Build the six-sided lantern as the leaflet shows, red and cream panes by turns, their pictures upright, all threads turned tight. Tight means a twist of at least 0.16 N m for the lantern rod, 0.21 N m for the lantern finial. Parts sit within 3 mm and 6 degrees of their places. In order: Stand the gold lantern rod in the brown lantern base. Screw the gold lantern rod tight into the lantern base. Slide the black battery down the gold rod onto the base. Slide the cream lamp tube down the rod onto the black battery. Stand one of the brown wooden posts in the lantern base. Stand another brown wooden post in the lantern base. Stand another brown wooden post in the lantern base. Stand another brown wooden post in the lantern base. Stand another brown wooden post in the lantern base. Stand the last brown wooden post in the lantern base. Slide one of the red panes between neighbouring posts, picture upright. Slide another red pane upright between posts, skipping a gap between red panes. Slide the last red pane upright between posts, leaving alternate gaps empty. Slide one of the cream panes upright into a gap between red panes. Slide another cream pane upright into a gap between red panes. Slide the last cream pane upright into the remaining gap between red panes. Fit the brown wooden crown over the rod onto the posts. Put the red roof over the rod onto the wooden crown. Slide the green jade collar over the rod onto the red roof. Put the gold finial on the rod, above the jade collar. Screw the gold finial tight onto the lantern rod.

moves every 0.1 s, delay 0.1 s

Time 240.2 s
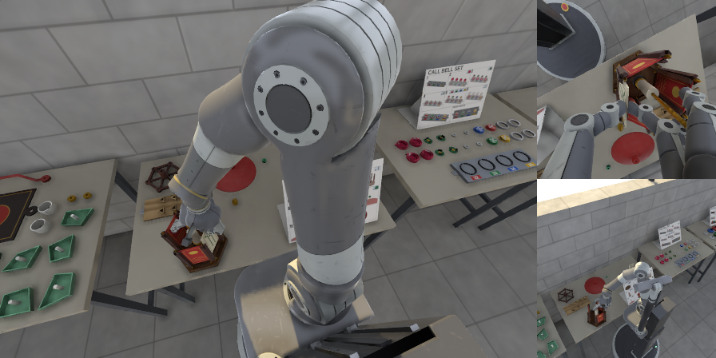C554 R448677324486599502404486526000t500489674i530595677m500508677r470595676e511528294

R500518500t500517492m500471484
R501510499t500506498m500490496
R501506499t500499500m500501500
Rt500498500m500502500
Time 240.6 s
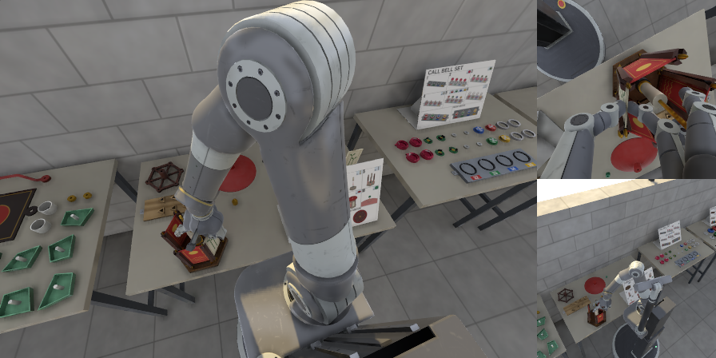C554 R448684324486599503404485526000t500488675i530595677m500509678r470595676e505531301

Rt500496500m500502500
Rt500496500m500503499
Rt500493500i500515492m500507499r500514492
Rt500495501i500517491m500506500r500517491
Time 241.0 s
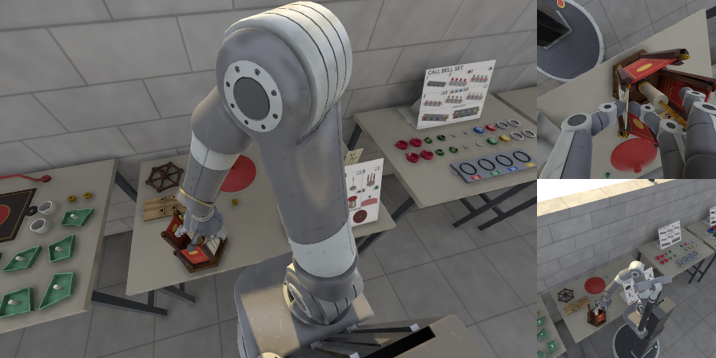C554 R448684324486599503404485526004t500485675i530595677m500512677r470595676e504531302

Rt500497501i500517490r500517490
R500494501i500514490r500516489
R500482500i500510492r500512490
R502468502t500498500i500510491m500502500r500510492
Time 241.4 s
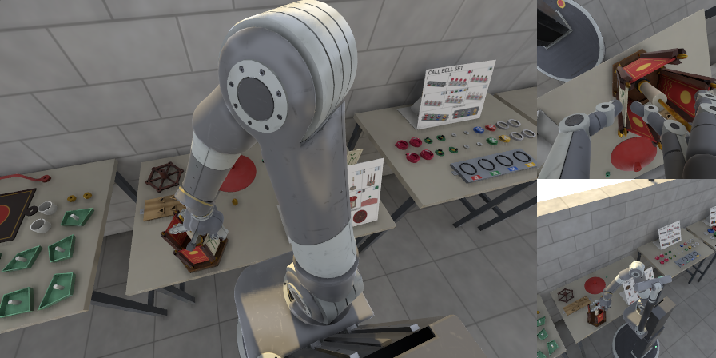C554 R448682324486599503405485526013t500481676i530616664m500517678r470617664e505530301

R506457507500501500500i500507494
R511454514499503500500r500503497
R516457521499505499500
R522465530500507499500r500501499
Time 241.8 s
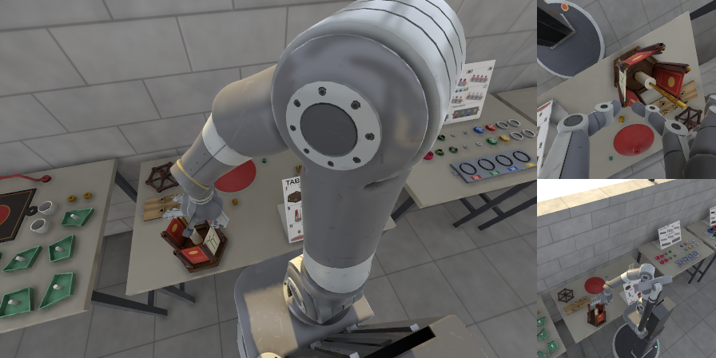C554 R451664329485599504405485529016t500479676i530624657m500519678r470623658e517526287

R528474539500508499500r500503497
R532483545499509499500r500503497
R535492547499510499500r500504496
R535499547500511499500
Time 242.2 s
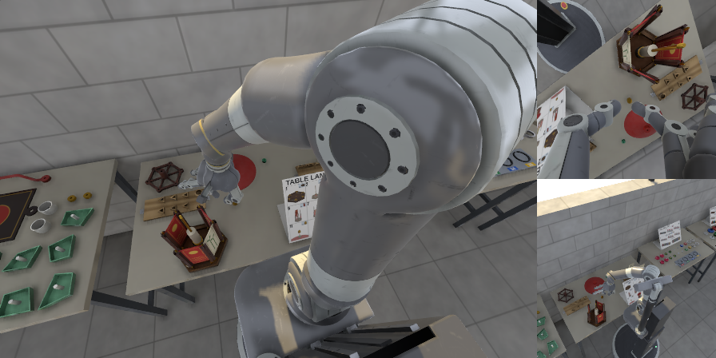C554 R464654346486599505410486541017t500479676i530625657m500519678r470621661e522524281

R535503547501511499500r500505496
R536506547501510499500
R537507546500510499500
R538508545500510499500r500501499
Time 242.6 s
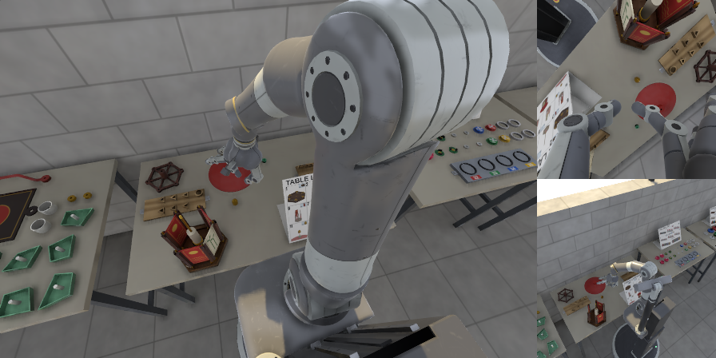C554 R480655367488599507417486555017t500479676i530625657m500519678r470624658e522526290

R539508543501510499500
R540507542501511499500
R541507541501510500500
R542508540501510500500
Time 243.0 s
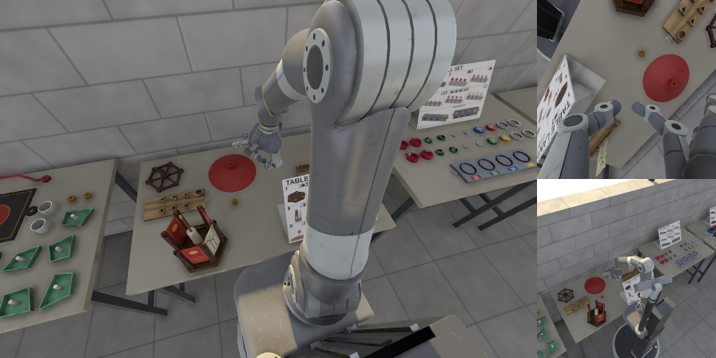C554 R497658386490599508427487567017t500479676i530625657m500519678r470625657e523529304

R543507540501511499500
R543507538501510499500
R544507536501510499500
R546507535501510499500
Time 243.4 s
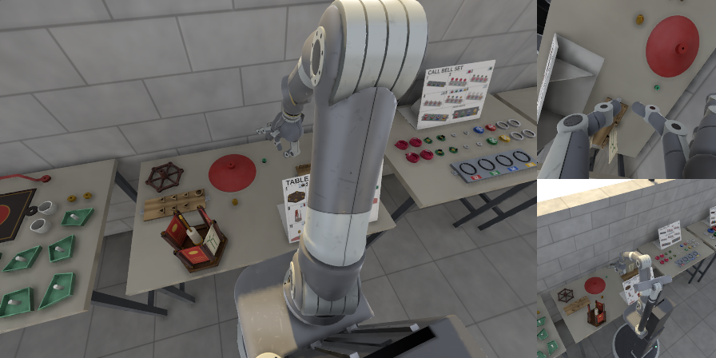C554 R517662404492599509439488578017t500479676i530625657m500519678r470625657e527533317

R547507535500510500500
R547508534500510500500
R547508533501510499500
R548507531501510499500
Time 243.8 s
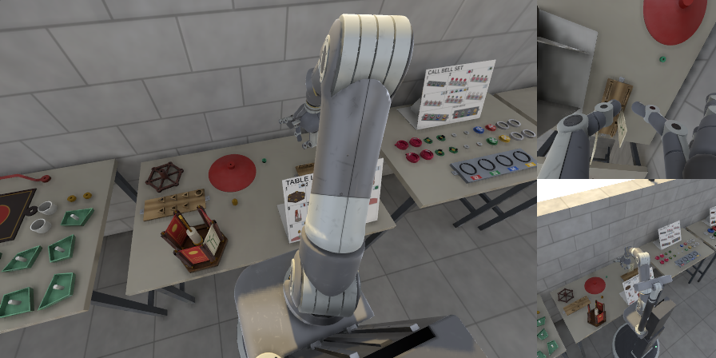C554 R538665419493599510451488587017t500479676i530625657m500519678r470625657e532541329

R548507531501510500500
R548509532501510500500
R547512532501510499500
R542516528501509499500
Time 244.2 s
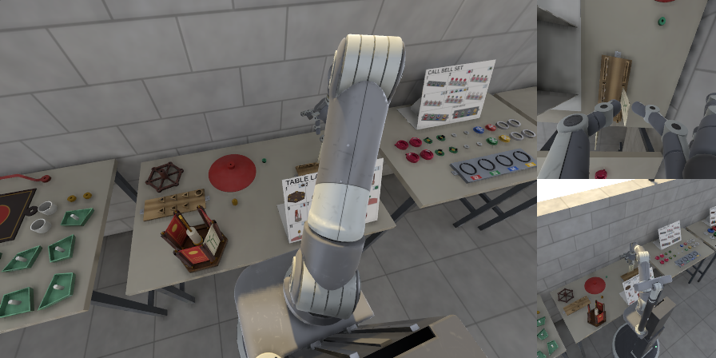C554 R559669434495599510466489593017t500479676i530625657m500519678r470625657e539551341

R534521521501507500500
R522522514501505500500
R510520507
R502514503
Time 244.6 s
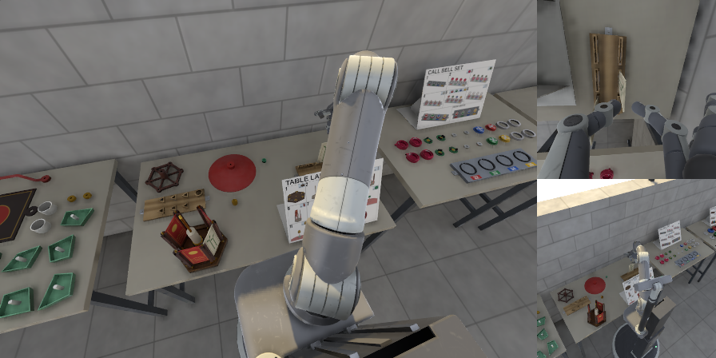C554 R572678442496599511475489596017t500479676i530625657m500519678r470625657e546563351

R500508500
R500504500
hold
hold
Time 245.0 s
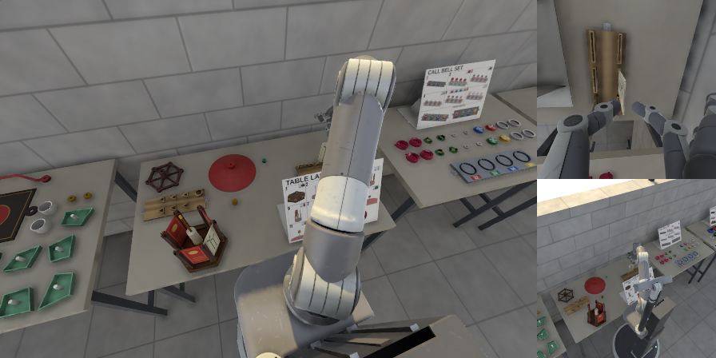C554 R573682443497599511475488596017t500479676i530625657m500519678r470625657e547566353

R499500500
hold
hold
R499510499
R499519499
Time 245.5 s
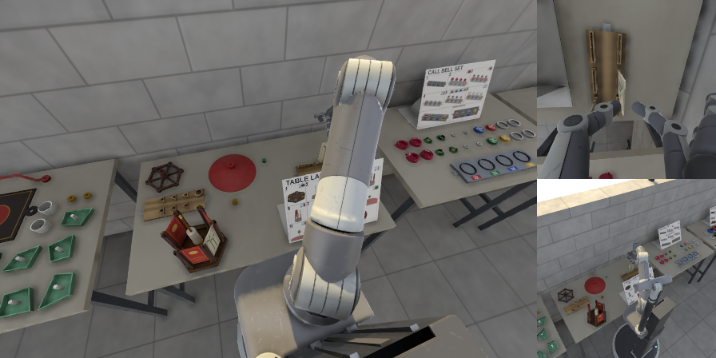C554 R573682443497599512475488596017t500479676i530625657m500519678r470625657e547566353

R499520499
R499515499t500504500m500497500
R499510499m500496500
R500507499t500505500
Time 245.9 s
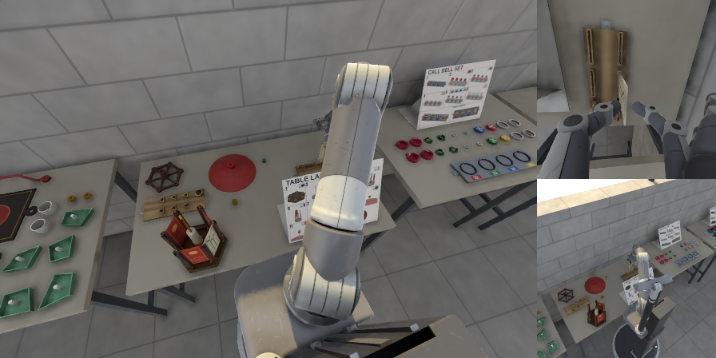C554 R572690442497599511475488596016t500479676i530625657m500519678r470625657e547569355

R500503500t500505500m500496500
Rt500504500m500496500
Rt500505500m500496500
Rt500504500m500496500
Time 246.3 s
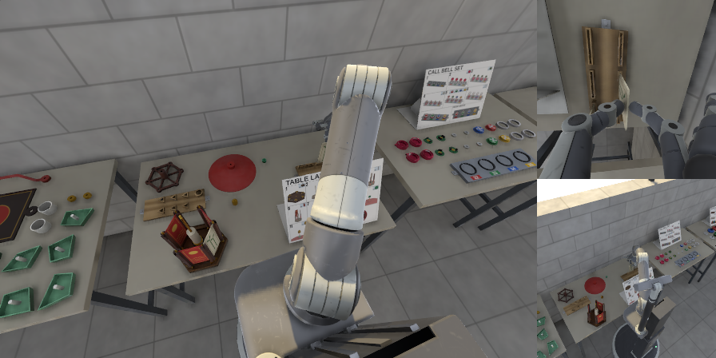C554 R572691442497599512475488596006t500485676i530625657m500514678r470625657e548570355

Rt500504500m500496500
Rt500499500m500501500
R500498500t500508496i500497503m500486494r500497502
R500488500t500518491i500493506m500472485r500494505
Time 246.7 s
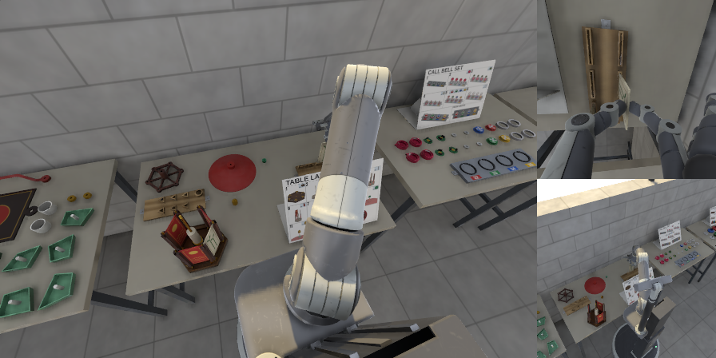C554 R572691442497599512475488596001t500487676i530625657m500512678r470624657e548570355

R500476499t500525486i500493506m500464477r500493506
R497466497500501499500t500524487i500492506m500466479r500492506
R493461495499502500500t500524487i500492506m500465479r500492506
R484460488499503500500i500492506r500492506
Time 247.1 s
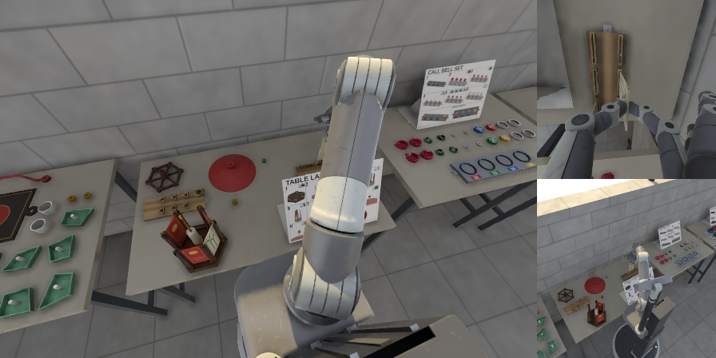C554 R571680442498599512476488596000t500489675i530616664m500509677r470616664e546565352

R475462479500505500500i500492505r500492505
R466466472500506500500i500492505r500492505
R461471469499507500500i500493505r500492505
R459477468499508500500i500492505r500492505
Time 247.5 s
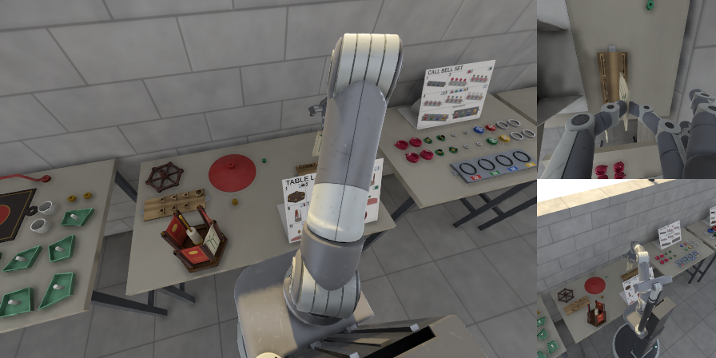C554 R559664432498599513483487598000t500490675i530606671m500509677r470606670e538550341

R458480466499508500500i500495502r500492504
R457480465499508500500i500501499r500495502
R457480465498508500500i500500499r500497501
R457481465498508501500i500496502r500496501
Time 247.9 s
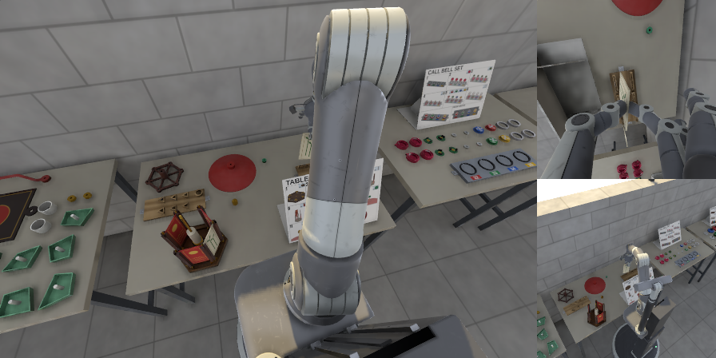C554 R541654417500599513496487599000t500490675i530602673m500509677r470598675e528538325

R457482466499509501500i500495502
R457481466499509500500i500495502r500498501
R456481465499508500500
R456481465499508500500i500497501
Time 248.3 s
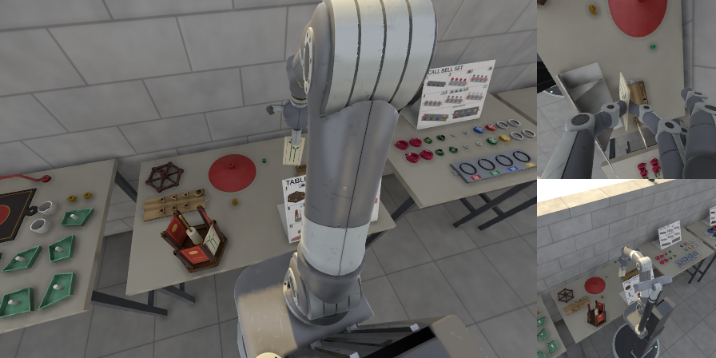C554 R522646401501599513509487599000t500490675i530597675m500509677r470595676e523530308

R457480466499508500500
R457480466499508500500
R457481466499508500500
R457481466499508500500
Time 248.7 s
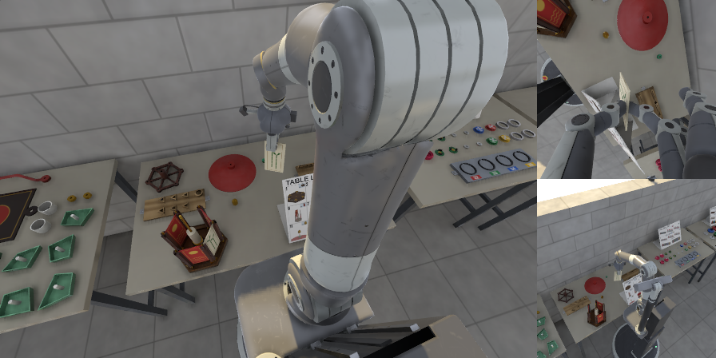C554 R503637385503599513521487597000t500490675i530594676m500509677r470595676e523526292

R457481466499508501500
R457481466499508501500
R457481466499508500500
R456481466499508500500
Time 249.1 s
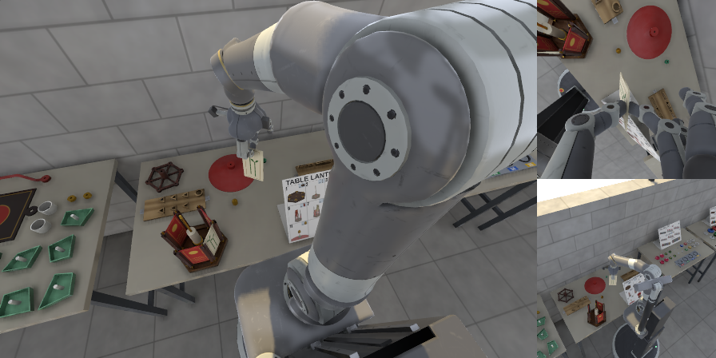C554 R484628370504599512533487593000t500490675i530594676m500509677r470595676e525524282

R456481466499508500500
R457481466499508500500
R457481466499508501500
R457482467499508501500
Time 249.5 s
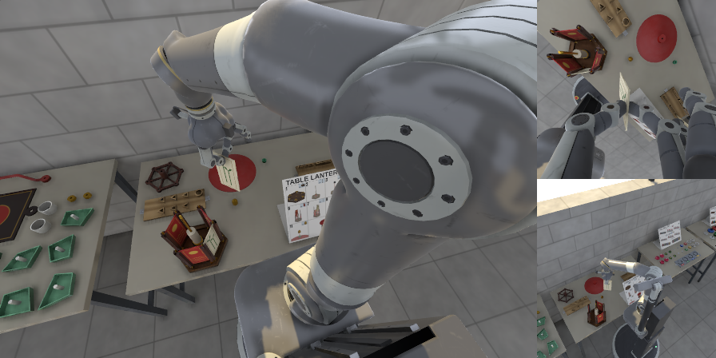C554 R465620354506599511545487588000t500490675i530594676m500509677r470595676e525524277

R457483466499508500500
R456485466499508500500
R456488465499508501500
R456494464499508501500
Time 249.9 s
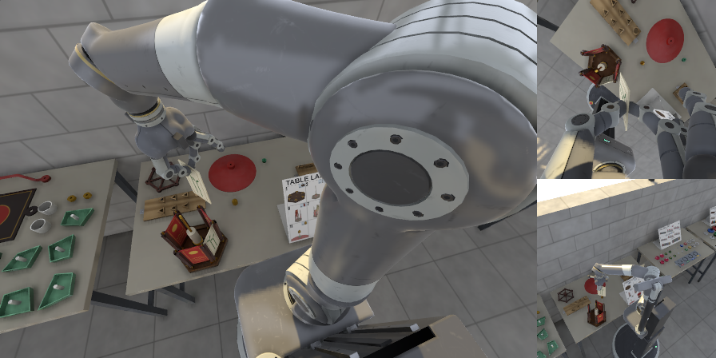C554 R445613339507599510556488582000t500490675i530594676m500509677r470595676e522524278

R456500464499508500500
R458509467500507500500
R461519470500506501500
R470529476500505501500
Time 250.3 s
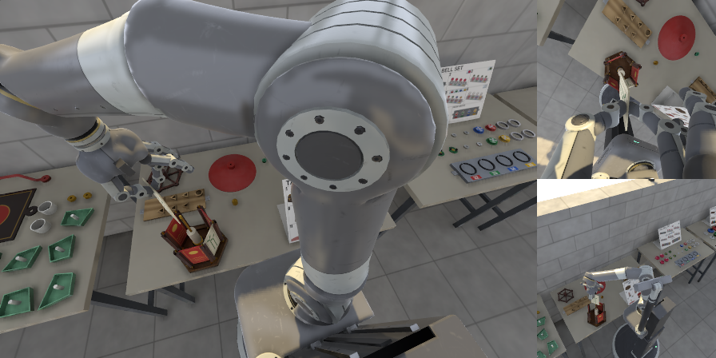C554 R426614323509599509566487574000t500490675i530594676m500509677r470595676e513526284

R478537482500505501500
R485540489499503501500
R492539494499501501500
R498530498
